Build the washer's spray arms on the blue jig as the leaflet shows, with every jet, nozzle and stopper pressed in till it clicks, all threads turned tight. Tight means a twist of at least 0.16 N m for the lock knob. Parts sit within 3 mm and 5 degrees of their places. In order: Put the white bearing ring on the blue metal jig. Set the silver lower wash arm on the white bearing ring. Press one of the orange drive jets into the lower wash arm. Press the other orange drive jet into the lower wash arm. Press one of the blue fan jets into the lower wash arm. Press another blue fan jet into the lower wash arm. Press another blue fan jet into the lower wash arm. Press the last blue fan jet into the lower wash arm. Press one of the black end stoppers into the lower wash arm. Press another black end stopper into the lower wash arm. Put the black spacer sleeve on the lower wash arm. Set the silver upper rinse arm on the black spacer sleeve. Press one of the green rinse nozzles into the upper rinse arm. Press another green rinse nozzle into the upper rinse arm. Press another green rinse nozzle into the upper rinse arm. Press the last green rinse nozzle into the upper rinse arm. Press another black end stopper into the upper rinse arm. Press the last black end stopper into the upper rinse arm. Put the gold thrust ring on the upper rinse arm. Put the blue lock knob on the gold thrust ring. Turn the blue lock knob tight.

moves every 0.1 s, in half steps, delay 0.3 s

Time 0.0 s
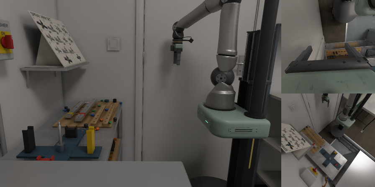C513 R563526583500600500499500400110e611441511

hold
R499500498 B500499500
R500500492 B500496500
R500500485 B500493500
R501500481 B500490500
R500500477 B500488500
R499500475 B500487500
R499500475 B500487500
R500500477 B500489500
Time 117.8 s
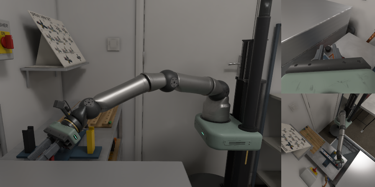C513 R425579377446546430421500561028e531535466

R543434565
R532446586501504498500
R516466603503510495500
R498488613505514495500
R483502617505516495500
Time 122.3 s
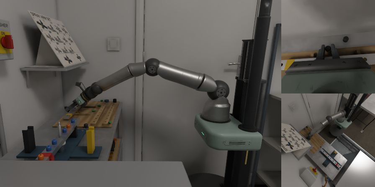C513 R390594544419558501501500600019e519526524

hold
R500480500
R504458499
R520450498
R538454496501498498500
R551460475501486496500
R558470447502472491500
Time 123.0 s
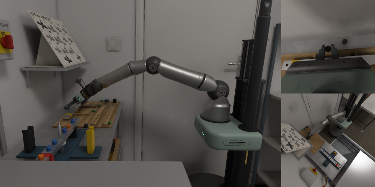C513 R391589543419558501501500600018e520523523

R554480417503456489500
R547488392503444487500
R543492380503438489500
R541492379502436491500
R541494379498436494500
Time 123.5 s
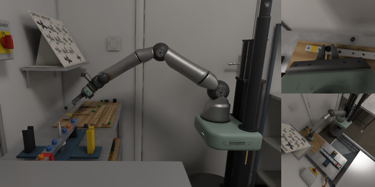C513 R404580532423562486481498598018e529505526

R541494379495434497500
R541494379494436502500
R540496383493438504500
R537494394491444505500
R530496413489454505500
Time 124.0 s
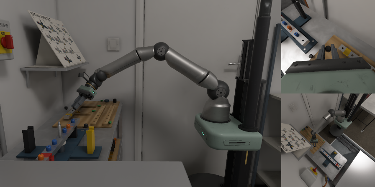C513 R416577496451567444425501566019e530504525

R522496436491466505500
R515498456492476502500
R509500479496488501500
R502500493
hold
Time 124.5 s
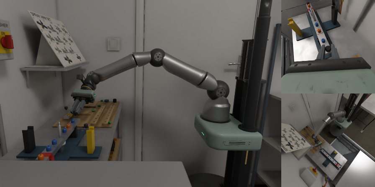C513 R425576472477560423404500529019e525513522

hold
R500512500
R500524500
R500524500498500501500
R500514500496500501500
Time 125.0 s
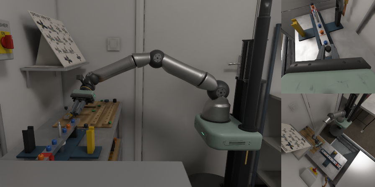C513 R425576471479559422403500526019e524514522

R501512502494500500500
R501514502491500498500
R501518502491500498500
R500520500493500498500
R502526499
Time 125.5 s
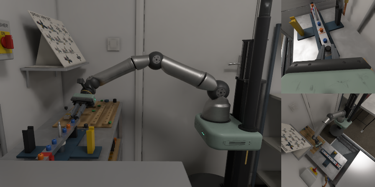C513 R425580471479556420403500526019e523517523

R502528499501500498500
R502528499
hold
hold
R502512499510500497500
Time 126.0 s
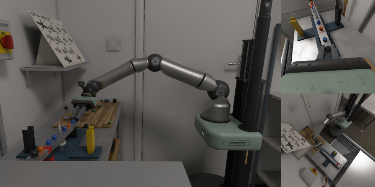C513 R425583471479551417403502526019e522520525

R500506500514500498500
R499498498513500501500
R499492498511500501510
hold
R500498500
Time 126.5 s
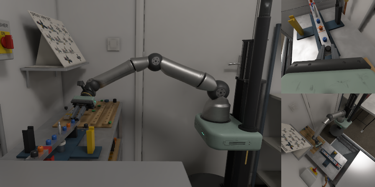C513 R425583471479555419403502526019e522519524

R499500502502500499500
R500500500
hold
hold
hold
